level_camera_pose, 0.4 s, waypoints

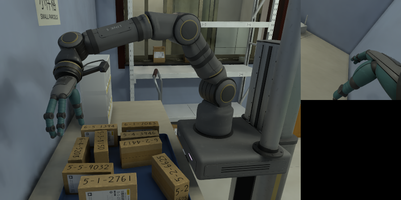R -172 217 423, 17 95 -27, -16 -24 -96, 81, tips 13 -10 103, 18 89 104, 3 90 105. Base. Camera 527, 0 34 94, 100 -1 0
R457554356517595473484476404081t500500500i500500500m500500500 B500500500

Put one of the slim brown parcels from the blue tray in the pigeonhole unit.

R461589373550586505511500401081t500502501i500498501m500498500
